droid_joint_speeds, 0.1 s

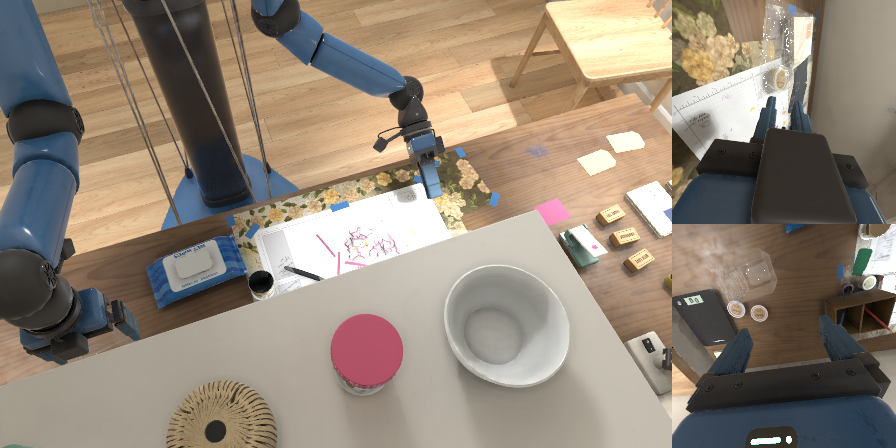R joints 3 29 86 0 -114 -3, 592 -238 290, 0 0 -100, 0 100 0, 94. L joints 55 -9 79 68 -51 -16, 425 429 99, 87 -1 -49, 48 -22 85, 24. Torso joints 803. Camera 890 5 1016, -44 18 -88, 34 94 2

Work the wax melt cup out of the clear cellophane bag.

[0.00, 0.00, -0.01, 0.00, 0.00, 0.00, 0.00, -0.04, 0.10, -0.76, 0.98, 0.14, -0.49, 0.75, 0.000]
